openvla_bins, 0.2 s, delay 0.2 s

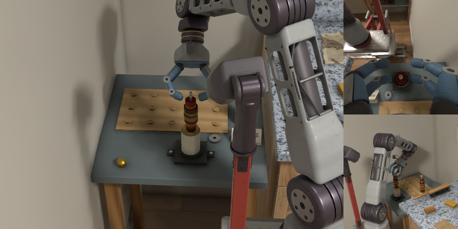R 48 -36 1479, -4 100 -9, -100 -3 7, 39, tips 19 -27 131, 18 27 130, -18 28 130, -18 -28 130. Camera 1118, -2 -77 -64

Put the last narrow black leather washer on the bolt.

133 114 135 128 123 124 78 128 128 128 128 128 128 128 128 128 128 128 128
